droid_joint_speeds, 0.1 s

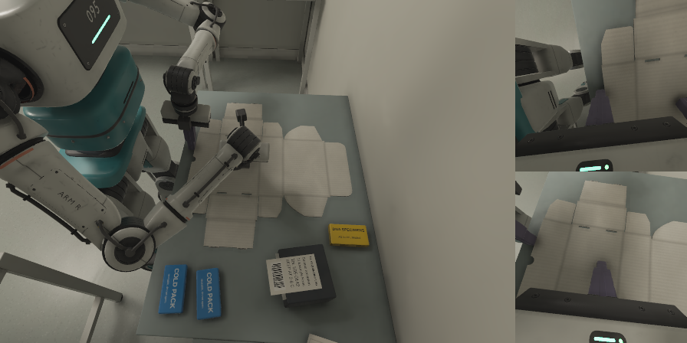R joints 37 27 -52 96 66 -79 -40, 424 -29 19, -4 48 -88, 100 -1 -5, 0. L joints 57 17 -90 117 -117 94 8, 245 17 24, -11 1 -99, 99 -2 -11, 0. Torso joints 406. Base. Camera 474 -518 703, -1 54 -84, 100 3 0

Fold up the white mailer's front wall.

[0.00, 0.00, 0.00, 0.00, 0.00, 0.00, 0.00, 1.00, 0.12, -0.04, 0.03, 0.13, 0.00, 0.12, 0.07, 1.00, 0.000, 0.000, 0.000, 0.00]
